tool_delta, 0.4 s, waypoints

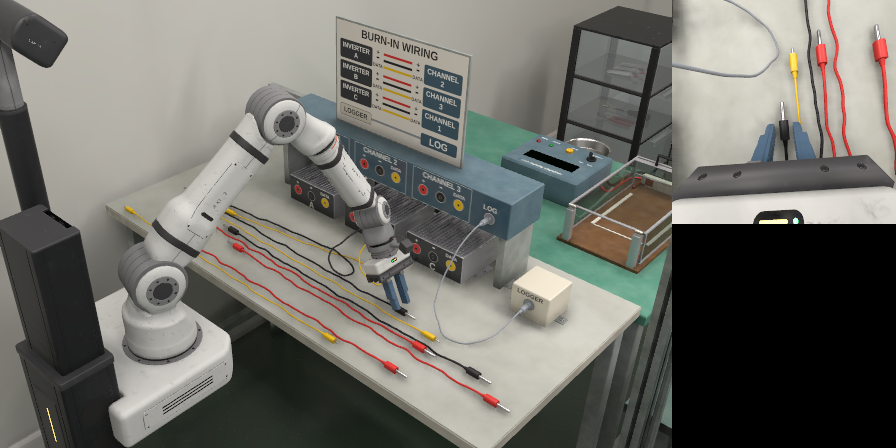R 142 1140 1485, 30 91 -29, -70 0 -71, 24. Camera 1173, 0 53 85, 100 1 0

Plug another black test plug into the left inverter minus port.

R493500518500500500500
